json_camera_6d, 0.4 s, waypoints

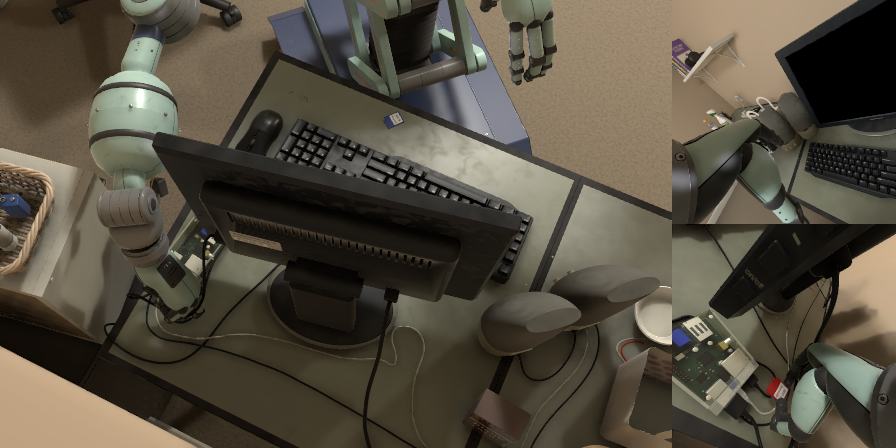R -262 128 1240, -37 51 78, 81 58 0, 9, tips 18 29 108, 18 61 108, 6 45 65, -10 42 57. L 224 -246 1061, 2 35 94, -33 -88 34, 96, tips 15 12 123, 21 -106 124, 4 -106 125, -13 -107 122. Camera 1240, -2 -35 -94
{"right": {"position": [-0.262, 0.128, 1.240], "rotation": [0.452, -0.631, 0.630, 0.813, 0.582, 0.000], "gripper": 0.009, "thumb": [0.018, 0.029, 0.108], "index": [0.018, 0.061, 0.108], "middle": [0.006, 0.045, 0.065], "ring": [-0.010, 0.042, 0.057]}, "left": {"position": [0.224, -0.246, 1.061], "rotation": [-0.943, 0.317, -0.102, -0.333, -0.880, 0.340], "gripper": 0.096, "thumb": [0.015, 0.012, 0.123], "index": [0.021, -0.106, 0.124], "middle": [0.004, -0.106, 0.125], "ring": [-0.013, -0.107, 0.122]}}

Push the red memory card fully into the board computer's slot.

{"right": {"position": [-0.261, 0.118, 1.259], "rotation": [0.485, -0.642, 0.594, 0.768, 0.638, 0.062], "gripper": 0.000, "thumb": [0.018, 0.035, 0.105], "index": [0.018, 0.055, 0.106], "middle": [0.006, 0.045, 0.065], "ring": [-0.010, 0.042, 0.058]}, "left": {"position": [0.223, -0.245, 1.061], "rotation": [-0.943, 0.317, -0.102, -0.333, -0.880, 0.340], "gripper": 0.096, "thumb": [0.015, 0.012, 0.123], "index": [0.021, -0.106, 0.124], "middle": [0.004, -0.106, 0.125], "ring": [-0.013, -0.107, 0.122]}}
